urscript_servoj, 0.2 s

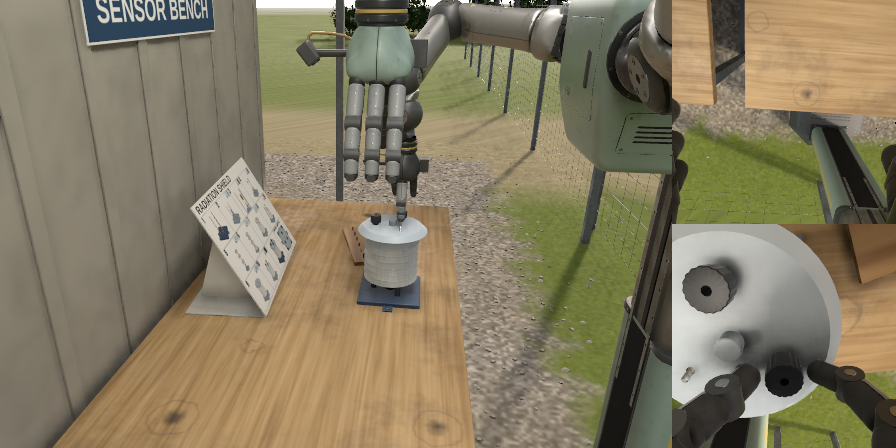R joints 100 43 -120 119 -69 -4 -105, 432 -218 207, -1 -3 -100, -2 -100 3, 30, tips 0 -25 145, 23 101 131, 0 23 147, -23 99 133. L joints 156 51 -140 113 -83 36 -133, 448 353 496, 0 0 -100, 0 -100 0, 126, tips 0 76 145, 23 -74 147, 0 -74 147, -23 -74 147. Torso joints 942. Base. Camera 396 996 660, 15 -91 -38, -99 -16 0
servoj([1.7530, 0.7449, -2.0859, 2.0847, -1.1967, -0.0727, -1.8334]) # right
rq_move(193) # right
set_thumb([0.000, -0.025, 0.145]) # right
set_index([0.023, 0.101, 0.131]) # right
set_middle([0.000, 0.023, 0.147]) # right
set_ring([-0.023, 0.099, 0.133]) # right
servoj([2.7235, 0.8948, -2.4430, 1.9738, -1.4564, 0.6248, -2.3300]) # left
rq_move(0) # left
set_thumb([0.000, 0.076, 0.145]) # left
set_index([0.023, -0.074, 0.147]) # left
set_middle([0.000, -0.074, 0.147]) # left
set_ring([-0.023, -0.074, 0.147]) # left
set_torso([0.942])
set_base([0.000, 0.000, 0.0000])

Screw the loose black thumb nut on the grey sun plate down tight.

servoj([1.7992, 0.7395, -2.1347, 2.1073, -1.1594, -0.0720, -2.2447]) # right
rq_move(199) # right
set_thumb([0.000, -0.023, 0.145]) # right
set_index([0.023, 0.103, 0.129]) # right
set_middle([0.000, 0.020, 0.147]) # right
set_ring([-0.023, 0.103, 0.128]) # right
servoj([2.7286, 0.8913, -2.4417, 1.9692, -1.4621, 0.6319, -2.3346]) # left
set_torso([0.939])
set_base([0.000, 0.000, -0.0004])
